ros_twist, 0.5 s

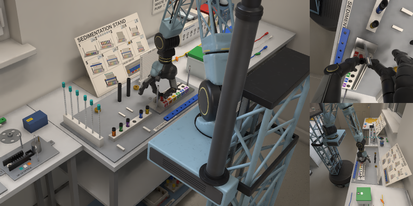R 487 -239 863, 0 0 -100, 95 30 0, 9, tips 0 -17 175, 30 95 176, 0 16 177, -30 95 176. Camera -419 969 1952, 49 -63 -60, -76 -65 6

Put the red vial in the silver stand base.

twist: {linear: {x: -0.001, y: 0.000, z: -0.001}, angular: {x: 0.00, y: 0.00, z: 0.02}}
gripper: {position: 0.000}
thumb: {thumb_x: 0.000, thumb_y: -0.014, thumb_z: 0.007}
index: {index_x: 0.000, index_y: 0.000, index_z: 0.000}
middle: {middle_x: 0.000, middle_y: 0.022, middle_z: 0.011}
ring: {ring_x: 0.000, ring_y: 0.000, ring_z: 0.000}
